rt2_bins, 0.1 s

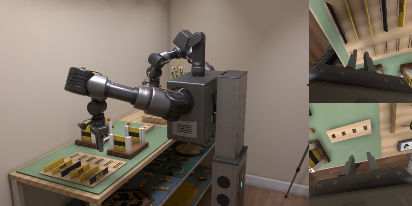R 455 -335 191, 0 0 -100, -1 -100 0, 37. L 453 253 120, 0 -1 -100, 86 -51 1, 21. Base. Camera -464 1445 727, 44 -86 -25, -89 -45 -2

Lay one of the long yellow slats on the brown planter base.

0 128 128 128 128 128 128 168 127 144 119 128 127 152 207 128 128 128
